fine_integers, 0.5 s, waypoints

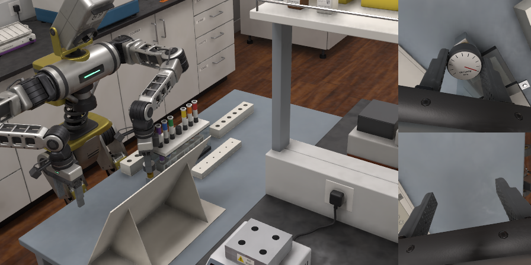R 380 -380 122, 0 0 -100, -100 0 0, 80. L 424 -83 84, 0 0 -100, -67 74 0, 43. Base. Camera 1506 -1112 1071, -55 66 -51, 79 60 -7
37972,-37965,12180,22148,-22241,-19,8013,42435,-8307,8360,11363,-29254,-54,4275,0,0,0

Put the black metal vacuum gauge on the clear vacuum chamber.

37933,-38043,12145,22236,-22157,-40,8070,42594,-8186,8360,20871,-23431,-26,5775,49,-5,-3
